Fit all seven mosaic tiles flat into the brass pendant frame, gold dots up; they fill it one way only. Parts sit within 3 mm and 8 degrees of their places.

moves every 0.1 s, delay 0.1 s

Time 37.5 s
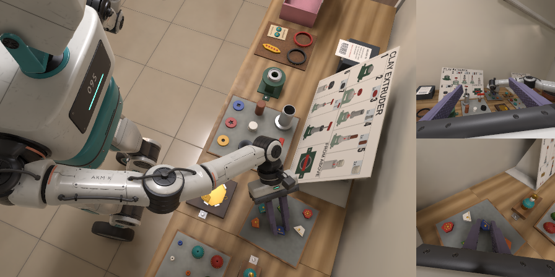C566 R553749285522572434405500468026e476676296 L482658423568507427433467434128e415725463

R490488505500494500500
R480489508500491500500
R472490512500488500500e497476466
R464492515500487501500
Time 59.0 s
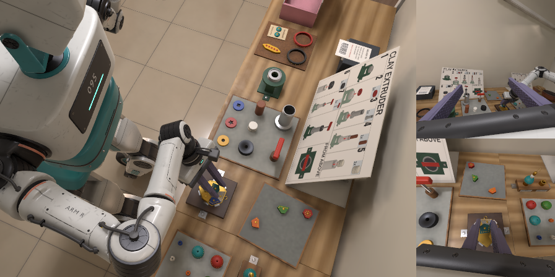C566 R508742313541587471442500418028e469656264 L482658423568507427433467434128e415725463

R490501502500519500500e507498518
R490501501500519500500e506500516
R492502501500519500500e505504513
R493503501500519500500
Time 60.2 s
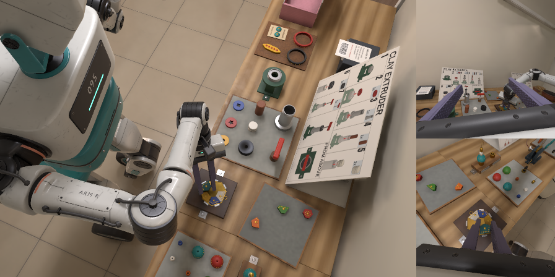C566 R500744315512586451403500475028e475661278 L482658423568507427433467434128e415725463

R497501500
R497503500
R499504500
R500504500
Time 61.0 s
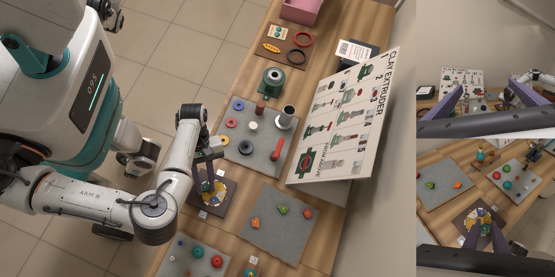C566 R500747314513586451403500474028e475663278 L482658423568507427433467434128e415725463

R500503500
R498503500
R498502500
hold
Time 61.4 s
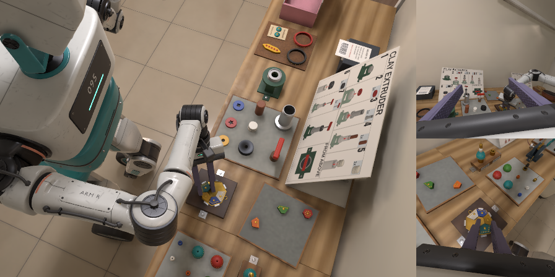C566 R500747314513587451403500474028e475663278 L482658423568507427433467434128e415725463

R499501500
R500501500
hold
R500500500
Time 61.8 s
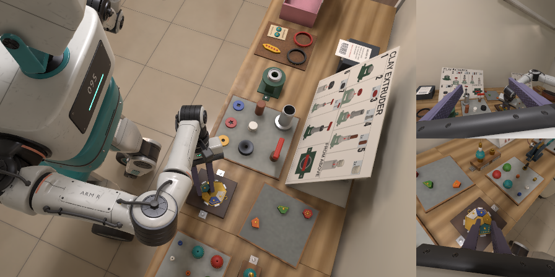C566 R499748314513586451403500474028e475663278 L482658423568507427433467434128e415725463

hold
R500500500500501500510
R500500500500501500506
hold
hold
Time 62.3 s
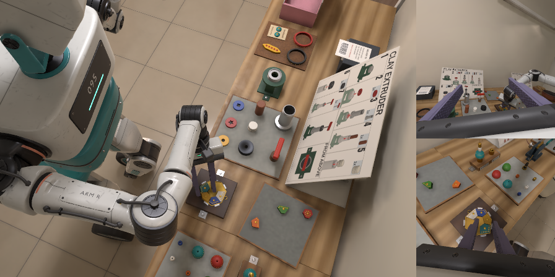C566 R499748314512586451403500475038e475663278 L482658423568507427433467434128e415725463

hold
hold
hold
R500495500
R501491499500499499500
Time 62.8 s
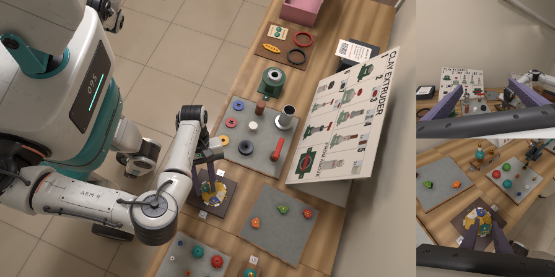C566 R499748314512586451403500475034e475663279 L482658423568507427433467434128e415725463

R504490499499496499500
R509491498498492500497
R516492497497487499500
R523493495497484499500
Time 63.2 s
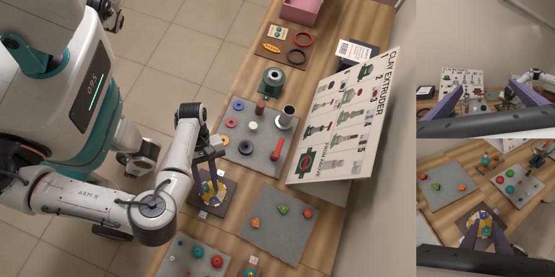C566 R502743314517585451406500467034e475661278 L482658423568507427433467434128e415725463

R529494493497483498500
R535495492497482498500
R539497491497482498500
R541497491497483497500
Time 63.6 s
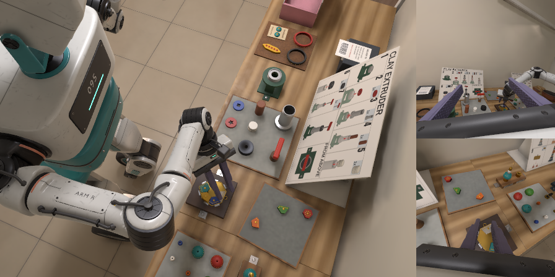C566 R516741310532582453418500443031e474657276 L482658423568507427433467434128e415725463

R543498491497483497500e497494492
R544499490497482497500e497495492
R543500490498482496500e496497489
R541502491498483496500
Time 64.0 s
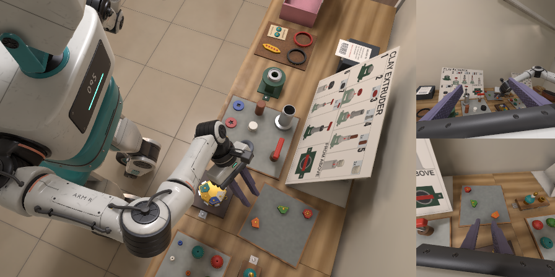C566 R535741306547579460436499423031e473655273 L482658423568507427433467434128e415724463

R539503491498483496500
R535504493499482496500
R530505494499482496500
R525506495499483496500
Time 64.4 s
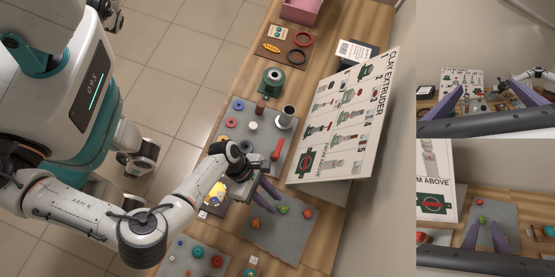C566 R551742302560575472458500409031e471656268 L482658423568507427433467434128e415724463

R518507496500486497500
R510508498500489498500
R505505499500494498500
hold
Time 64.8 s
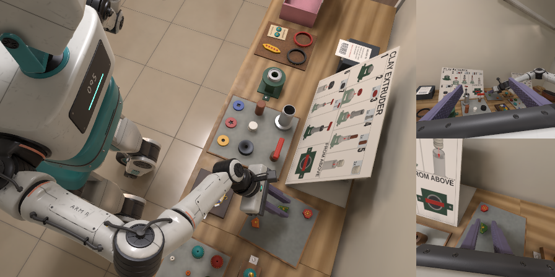C566 R558745300567572483476500403031e469659263 L482658423568507427433467434128e415724463

R500500501
hold
R500501500
R500506501e502501504
R499511501
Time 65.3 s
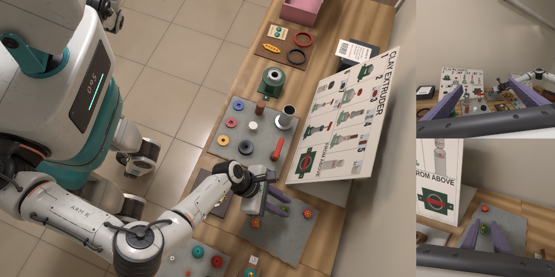C566 R558745301568572484477500403031e469660263 L482658423568507427433467434128e415724463

R499511501
R500508501
R500504500
hold
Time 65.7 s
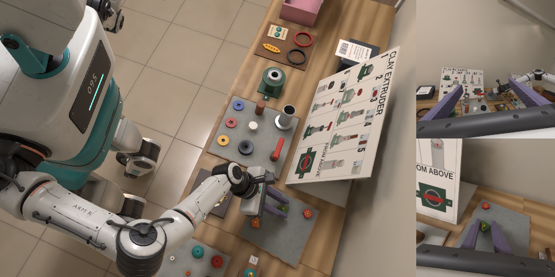C566 R558749301568572484477500403031e470662264 L482658423568507427433467434128e415725463

hold
R500500500500500500485
hold
hold
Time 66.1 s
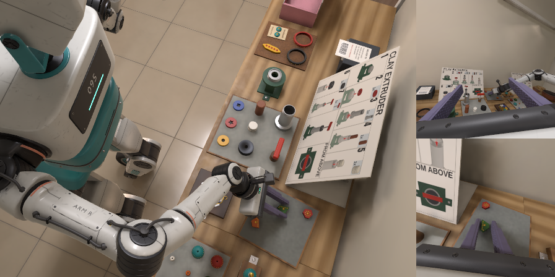C566 R558750301568572484477500403029e470662264 L482658423568507427433467434128e415725463

hold
hold
R500500500500500500493
R500500500500500500504
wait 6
R500495500
R499490500500501500500
R495488502500505500500
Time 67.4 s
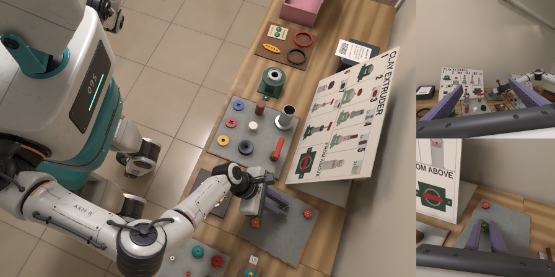C566 R558749301568572484477500403021e470661264 L482658423568507427433467434128e415725463

R489488504500509500500
R480488506500514500500
R472490509500517500500e507494517
R465493512499519501500e508495521
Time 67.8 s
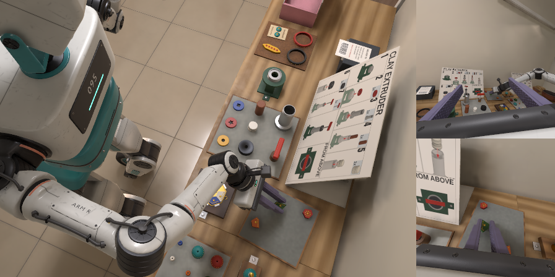C566 R553743302565572476464501407021e470659266 L482658423568507427433467434128e415725463

R460495513499519501500e508499522
R456497514500519500500e508502524
R454499515500520500500
R455501515500520501500
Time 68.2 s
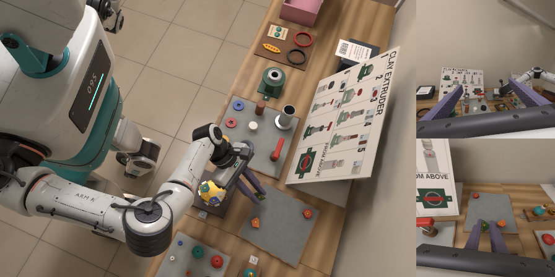C566 R536741308556572459440501420021e474658275 L482658423568507427433467434128e415725463

R457502514500519501500
R461503512499519500500
R467505510499519500500
R477506508500516501500e503510521
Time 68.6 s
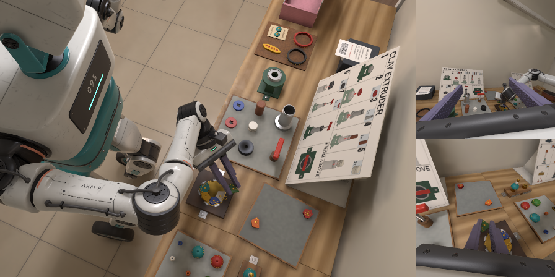C566 R518741315542572444420501441021e476662285 L482658423568507427433467434128e415725463

R485507505500512501500e502503516 Le500500500
R492504502e501499510
Re500499502
hold
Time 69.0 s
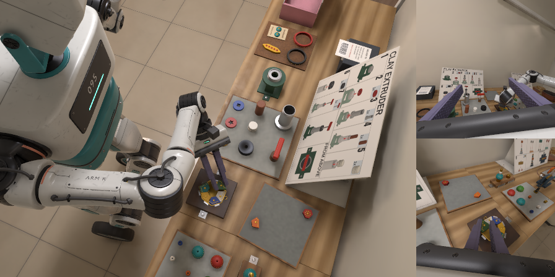C566 R511743317531572437410500456021e477664292 L482657423568507427433467434128e415724463

hold
R501503500
R501505500
R501506500
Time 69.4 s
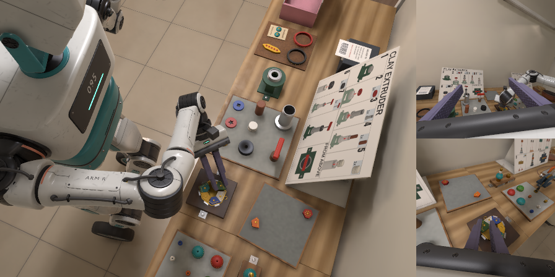C566 R510744317531572438410500456021e477665292 L482658423568507427433467434128e415724462

R500504500
R499502500
R498501499
R499502499
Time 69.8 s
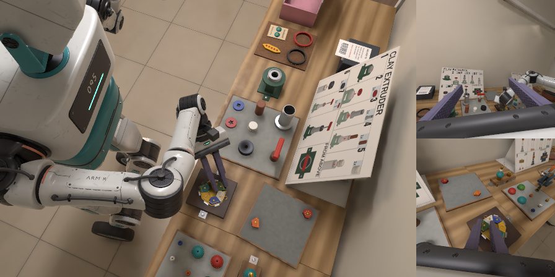C566 R510746317531572438410500456021e477666292 L482658423568507427433467434128e415724463

R500503499
R501503500
R502502501
hold
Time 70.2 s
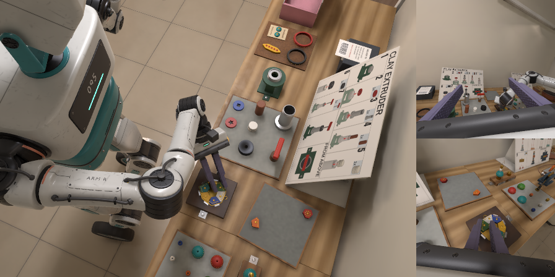C566 R510747317531572438410500456021e477667292 L482658423568507427433467434128e415724463

R500501501
R500501500
R500501500
hold
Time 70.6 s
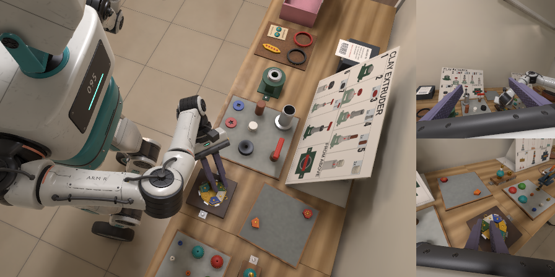C566 R511747317531572438410500456021e477667292 L482658423568507427433467434128e415724463

hold
R500500500500500500510
R500500500500500500506
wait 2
R500498500
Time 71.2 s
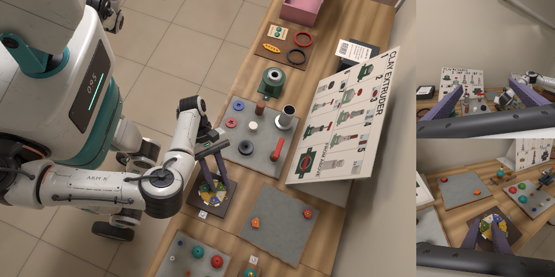C566 R511747317531572438410500456030e477667292 L482658423568507427433467434128e415724463

R500493500
R503489497501502500500
R508487492501506500500
R515488484500510500504
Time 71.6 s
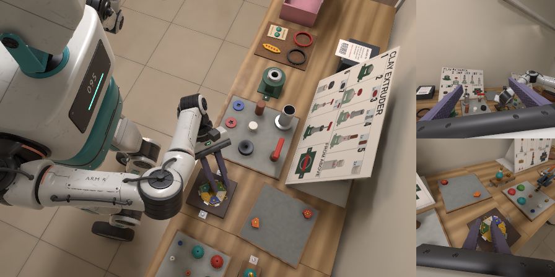C566 R511744316529572438409500458027e477665291 L482658423568507427433467434128e415724463

R523491476500514500500
R529495471501516500500
R532498467502516500500
R532502467501516500500
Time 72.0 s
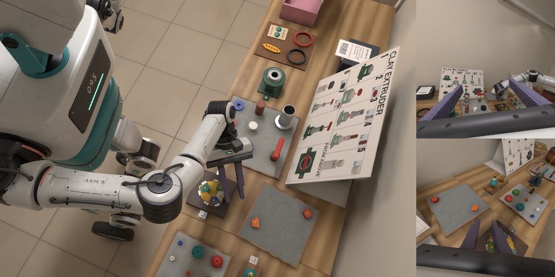C566 R522741305515573433402500478031e477664289 L482658423568507427433467434128e415724463

R530505469501516500500
R525508475501514500500
R519511482501511499500
R511511490500507499500
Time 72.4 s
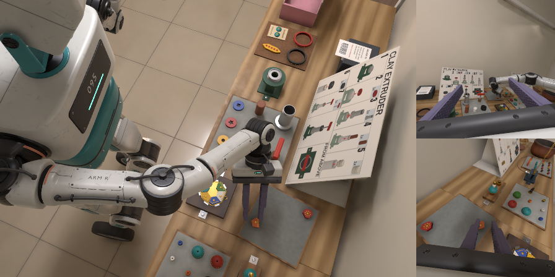C566 R534743292498575433400499502031e477669294 L482658423568507427433467434128e415724463

hold
R502501500
hold
hold
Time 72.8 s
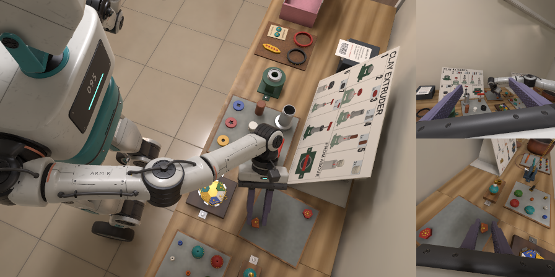C566 R536745290495574433400499506031e477673299 L482658423568507427433467434128e415724463

R501506501500499499500
R501511501
R500511501500499500500
R500507501
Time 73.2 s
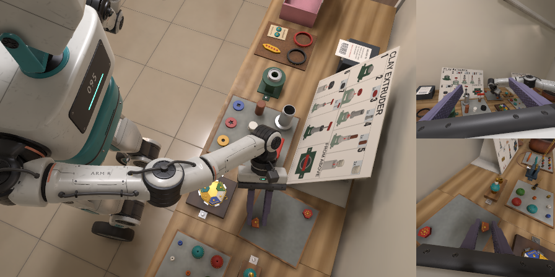C566 R536748291497574433400500505031e476674299 L482658423568507427433467434128e415724463

R500504500
hold
R500500500
R500500500500500500484
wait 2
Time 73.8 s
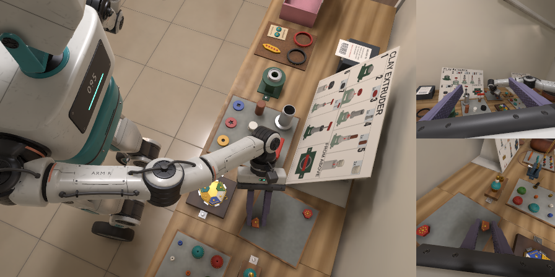C566 R536750291497574433400500505031e476676300 L482658423568507427433467434128e415724463

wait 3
R500500500500500500493
hold
hold
R500495500
R500491500500499500500
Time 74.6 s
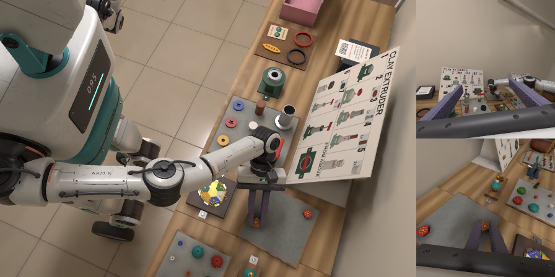C566 R536750291497574433400500505021e476676300 L482658423568507427433467434128e415724463

R499490501500496500500
R498491503500491500500
R495491505500486500500
R492493507500484500500
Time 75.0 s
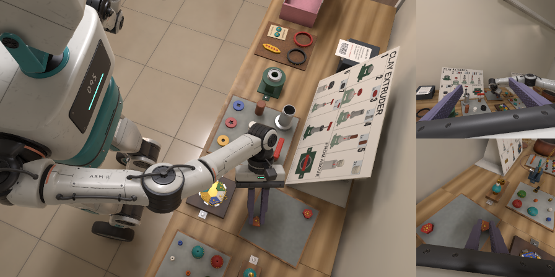C566 R536746291502574433400501497021e477671294 L482658423568507427433467434128e415724463

R489494509500482500500
R487495512500482501500
R485496514500482501500
R484497515500482501500
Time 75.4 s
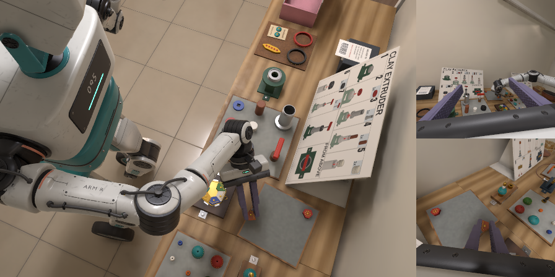C566 R531743296521574436404501471021e476664283 L482658423568507427433467434128e415724462

R483497516500482500500
R482497517500482501500
R481498518499482501500
R481500518500482500500
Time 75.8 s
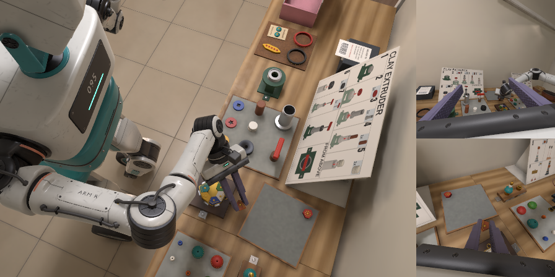C566 R524741303538574444417501445021e474660276 L482658423568507427433467434128e415724462

R481500517500481500500e497489493
R481500517500481501500
R482501517500482501500
R484502516500482500500
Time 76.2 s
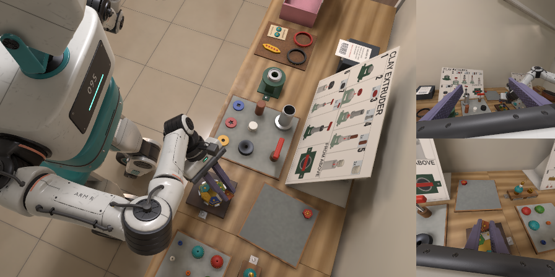C566 R515741311552574457436500423021e473656274 L482658423568507427433467434128e415725463

R485502515500482500500
R486502514500481500500
R488503512500481500500
R491504509500482501500e495494490
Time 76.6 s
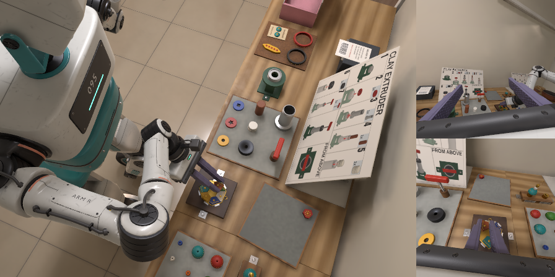C566 R508742318562574474460500408021e472654271 L482658423568507427433467434128e415725463

R494505507500485501500e496493493
R496504505500489500500e497496494
R498502502500494500500e498499495
R499501500
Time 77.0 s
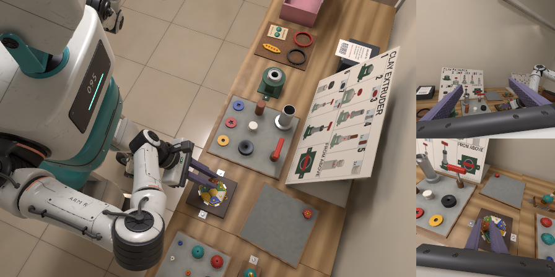C566 R505743321566574488482500402021e470652267 L482658423568507427433467434128e415724463

hold
hold
R500502500
R500504500500499500500
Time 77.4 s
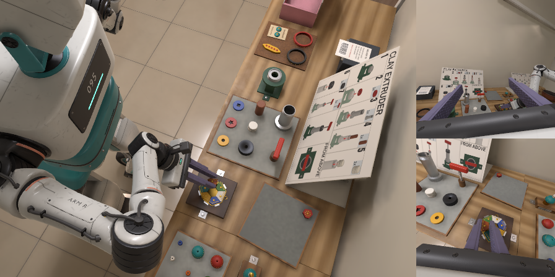C566 R505744321566574489484500401021e470652266 L482658423568507427433467434128e415724462

R500505500
R500505499
R500503497
R500501496
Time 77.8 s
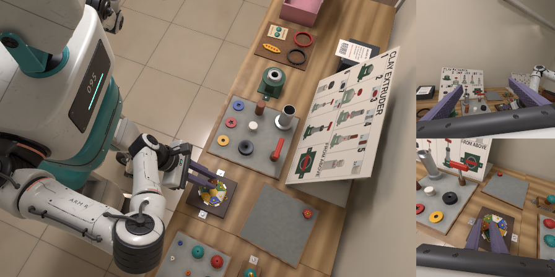C566 R505746321566574490485500401021e470653266 L482658423568507427433467434128e415724462

R500502497
R500503499
R500502501
R500501502
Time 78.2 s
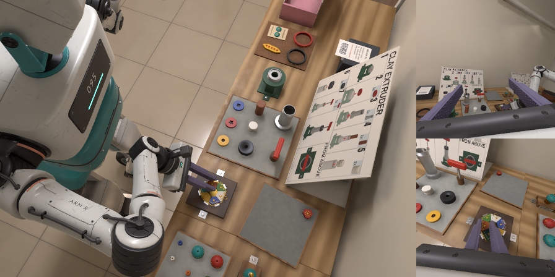C566 R505747319566574490485500401021e470654265 L482658423568507427433467434128e415724462

hold
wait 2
R500500500500500500510
R500500500500500500506
hold
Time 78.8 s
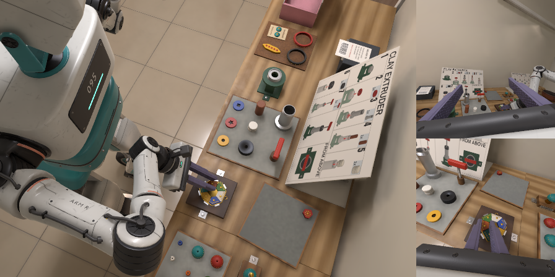C566 R505747320566574490485500401021e470654266 L482658423568507427433467434128e415724462

hold
hold
hold
hold
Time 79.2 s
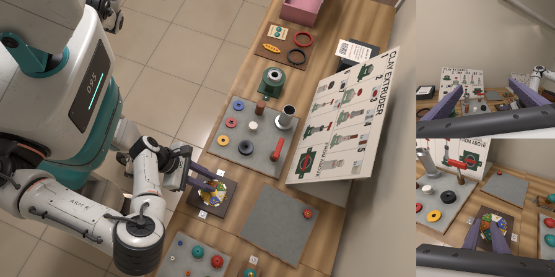C566 R505747320566574490485500401027e470654266 L482658423568507427433467434128e415724462

hold
R500498500
R500493500
R502490499
R505491498
